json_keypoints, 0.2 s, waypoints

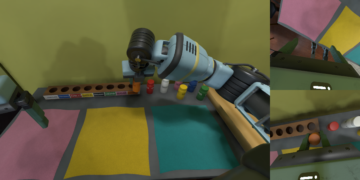R 603 -176 94, 40 -9 -91, -23 -97 0, 33. L 438 176 179, 0 0 -100, 0 -100 0, 110. Base. Head -20 43. Camera 220 -28 424, 69 -25 -68, -35 -94 0
{"right": {"points": [554.2, -164.5, 203.1, 608.8, -149.7, 94.0, 596.7, -201.5, 93.9]}, "left": {"points": [437.5, 176.2, 298.7, 437.6, 111.2, 178.7, 437.6, 241.2, 178.7]}, "base": [0.0, 0.0, 0.000], "head": [-0.352, 0.751]}

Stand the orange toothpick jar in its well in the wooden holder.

{"right": {"points": [577.8, -159.7, 198.9, 632.3, -147.6, 90.0, 621.5, -193.8, 89.8]}, "left": {"points": [437.5, 176.2, 298.7, 437.6, 111.2, 178.7, 437.5, 241.2, 178.7]}, "head": [-0.352, 0.753]}
